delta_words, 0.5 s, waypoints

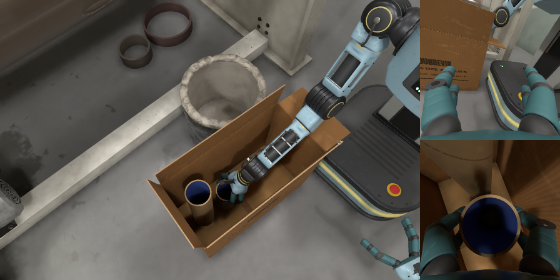R 21 1211 323, -45 88 -13, -29 0 96, 70, tips 19 -43 131, 19 43 131, -19 46 131, -19 -46 131. L 477 971 132, -38 16 91, 88 -25 41, 112, tips 19 66 131, 19 -66 131, -19 -66 131, -19 66 131. Camera 1356, -3 91 41, 100 4 0

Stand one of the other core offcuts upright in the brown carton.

R left 1 down 1 near 1 tipaway 0 open 31t500484500i500516500m500513500r500486500 L away 1
